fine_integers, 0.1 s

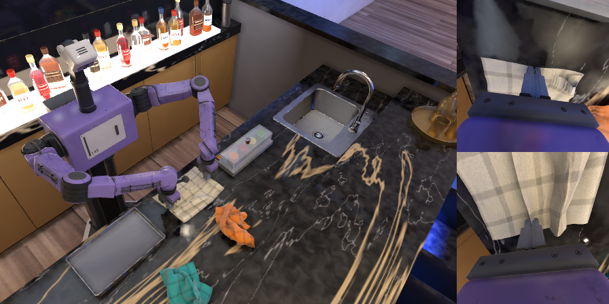R 472 49 14, 0 0 -100, 100 0 0, 4. L 477 285 14, 0 0 -100, 100 0 0, 2. Base. Camera 1121 -455 1261, -40 55 -73, 75 65 8
47223,4867,1415,-22221,-22169,7,361,47705,28451,1410,22227,22189,57,247,0,0,0

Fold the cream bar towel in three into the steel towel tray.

47237,4870,1372,-22216,-22168,11,1755,47729,28459,1365,22228,22193,50,1747,-3,0,-2
